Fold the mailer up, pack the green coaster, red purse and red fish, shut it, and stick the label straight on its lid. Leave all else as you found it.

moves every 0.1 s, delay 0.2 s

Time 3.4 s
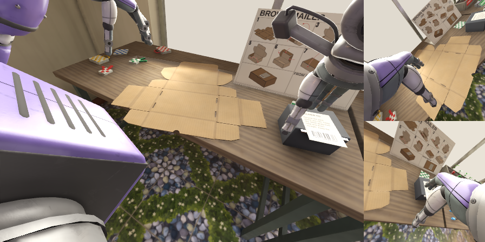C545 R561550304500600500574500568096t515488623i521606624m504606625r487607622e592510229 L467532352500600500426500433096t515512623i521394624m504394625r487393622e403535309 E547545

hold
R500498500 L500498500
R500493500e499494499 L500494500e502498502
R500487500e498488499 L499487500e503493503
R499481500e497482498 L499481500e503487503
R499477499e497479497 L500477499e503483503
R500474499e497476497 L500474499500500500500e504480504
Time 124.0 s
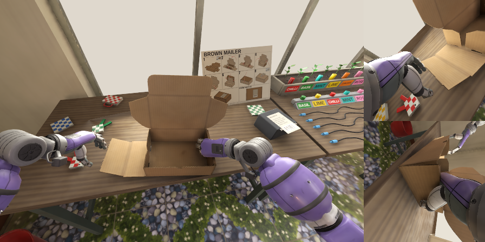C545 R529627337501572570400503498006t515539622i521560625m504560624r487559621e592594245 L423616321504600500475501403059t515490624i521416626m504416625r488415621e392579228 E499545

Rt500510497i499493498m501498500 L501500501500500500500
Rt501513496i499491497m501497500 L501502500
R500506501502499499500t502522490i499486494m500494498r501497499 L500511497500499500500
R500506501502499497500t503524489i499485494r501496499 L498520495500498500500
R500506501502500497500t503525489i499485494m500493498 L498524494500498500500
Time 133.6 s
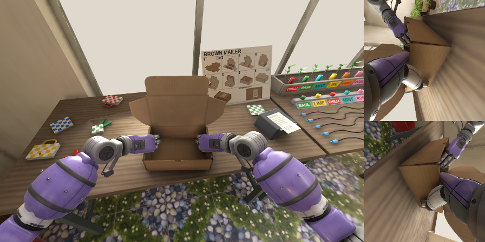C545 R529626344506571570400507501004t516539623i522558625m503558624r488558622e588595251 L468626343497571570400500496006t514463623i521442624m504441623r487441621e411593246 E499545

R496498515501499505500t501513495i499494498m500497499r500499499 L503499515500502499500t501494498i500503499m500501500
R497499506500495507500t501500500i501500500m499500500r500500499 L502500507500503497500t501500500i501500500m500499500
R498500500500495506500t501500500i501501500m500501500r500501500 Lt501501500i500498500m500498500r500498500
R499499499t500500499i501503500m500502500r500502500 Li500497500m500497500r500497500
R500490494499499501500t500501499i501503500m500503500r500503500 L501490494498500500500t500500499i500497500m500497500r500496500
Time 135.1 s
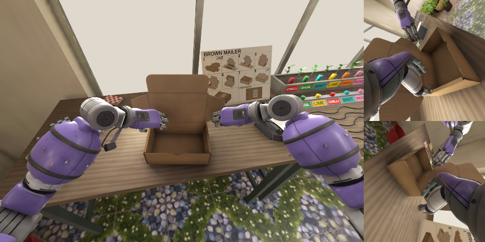C545 R548603351496582557400499494027t515526625i521567625m504568625r487568622e598581262 L477604342495590543404507474050t515486624i521421625m504421625r487420622e416588262 E499545

R531492538499496495500 L516508498487488495500
R520490539500497494500 L514512498487488495500
R510490539501497494500 L513514498488488495500
R499493528502497495500 L511514498488488495500
R489496511501499496500 L509511498488488496500
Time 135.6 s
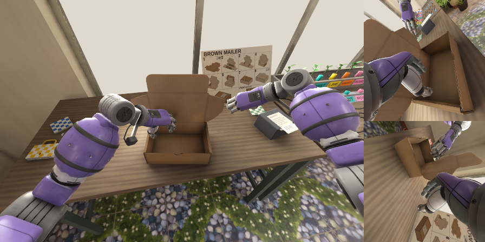C545 R562599370497583556401506486027t515526625i521568625m504568625r487568622e592569278 L485609340496598520413506451051t515486624i521421625m504421625r487420622e425591265 E499545

R488499500500500498500 L507516498489489497500
R493500499 L506526497490490497500
L503535498494493498500
L501539499
L500534500500499500500
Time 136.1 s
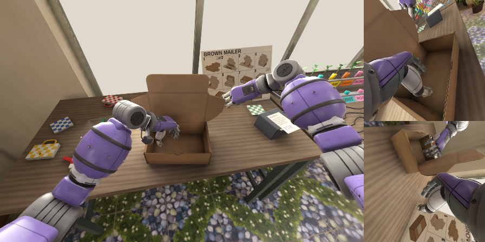C545 R558598373499582557402510484027t515526625i521568625m504568625r487568622e589568282 L488621338500600500424500435051t515486624i521421625m504421625r487420622e431595264 E499545

L500523500500500500500
L500512500
Lt500499500
Lt500498500
Lm500499500
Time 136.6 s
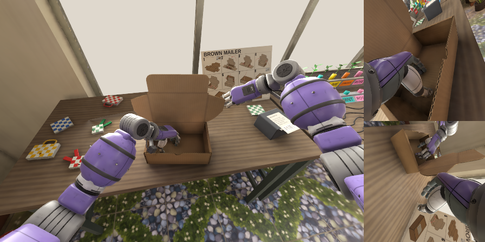C545 R558598373499582557402510484027t515526625i521568625m504568625r487568622e589568282 L488630338500600500425500434052t515488624i521421625m504421625r487420622e432596262 E499545

hold
R507500500 L499503499t500497500i499499500
R518500499500501500500 L499496499
R513500495500502500500 L500493499
R494500489 L501492498501502500500
R486500488 L501501498t500501500i501500500
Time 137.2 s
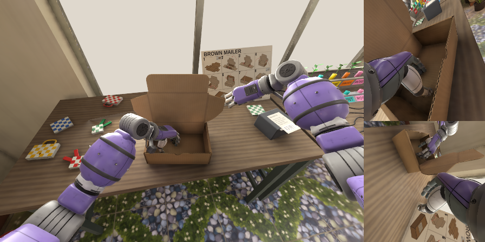C545 R563598372500582557402510485027t515526625i521568625m504568625r487568622e592568280 L488629338500600500424500435051t515486624i520420625m504420625r487420622e432596262 E499545

R492500494 L500512499500501500500
R498500499 L500514500
hold
hold
hold
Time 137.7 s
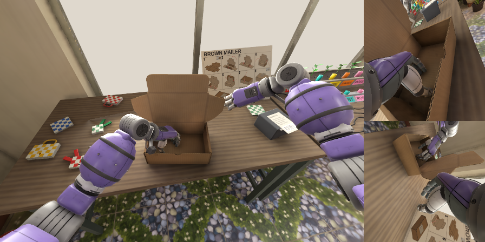C545 R559598369500582557401510486027t515526625i521568625m504568625r487568622e592570278 L489630338500600500423500436052t515487624i521420625m504420625r487420622e432596262 E499545

Lt500499501
Lt500498501i499500501
hold
R501501502 L499508499
hold
Lt500498500
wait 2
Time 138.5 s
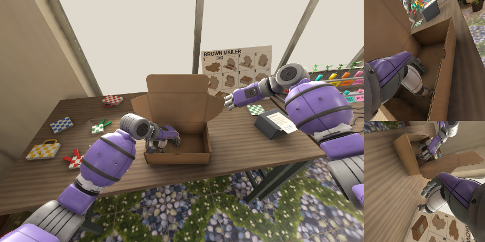C545 R559598369500582557401510486027t515526625i521568625m504568625r487568622e592570278 L489630338500600500423500436052t515487625i521421626m504420625r487420622e432596262 E499545

R496500498 Lt500497500i500499500
R492500495
R491501491
R492501486
R493500482498500500500
R492501480496500500500 Li500499500
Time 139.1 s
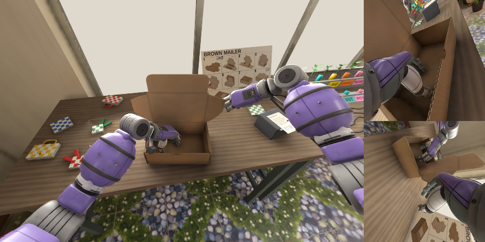C545 R556598365500582557401510486026t515526625i521568625m504566625r487568622e594572275 L489630338500600500423500436052t515487625i521420626m504420625r487420622e432596262 E499545

R489501481494500500500
R486501481493500500500m499503501
R484502481492502501500 Lt501497500i501499500
R483502482491505503500
R480502483489508504500m500502500 Lt501497500
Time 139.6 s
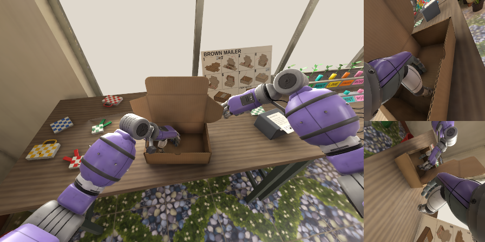C545 R551599354500587549401508487026t515526625i521568625m504567626r487568622e596574272 L489630338500600500423500436051t515487624i521420625m504420625r487420622e432596262 E499545

R479503484488510504500
R478503487488511504500 Lt500496500
R476502489488513505500
R475501492489514504500
R476501495490515504500 Li501500500
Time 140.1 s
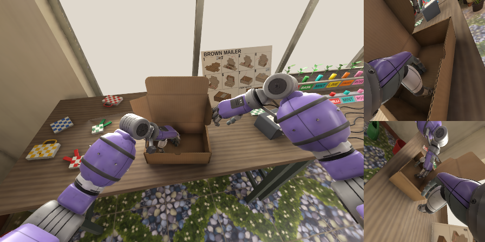C545 R540600345500596529400498505027t515526625i521568625m504568625r487568622e593577271 L488630338500600500423500436051t515486624i521420625m504420625r487420622e432596262 E499545

R477500498491516504500
R478500500491516503500
R480500502492516502500
R483500503493516502500m501500500
R486499503494516502500m500499500 Li500501500
